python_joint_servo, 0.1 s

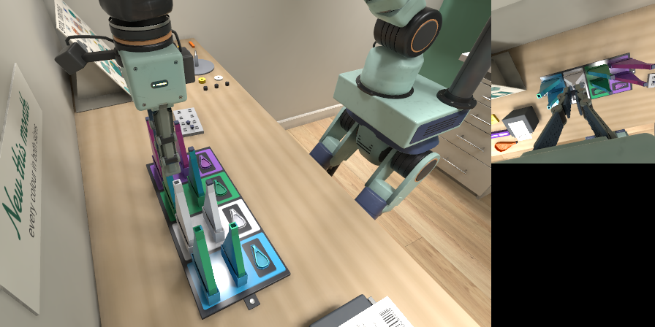R joints 3 47 29 57 -21 80 21, 649 114 239, 0 0 -100, -1 -100 0, 11. Torso joints 351. Base. Camera 699 458 543, -35 -64 -68, -89 45 3
arm.servo_j([0.053, 0.828, 0.498, 0.992, -0.370, 1.396, 0.371])
arm.gripper.move(0.011)
torso.move(0.351)
base.move(0.000, 0.000, 0.000)

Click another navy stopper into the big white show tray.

arm.servo_j([0.045, 0.831, 0.490, 1.004, -0.383, 1.386, 0.372])
arm.gripper.move(0.009)
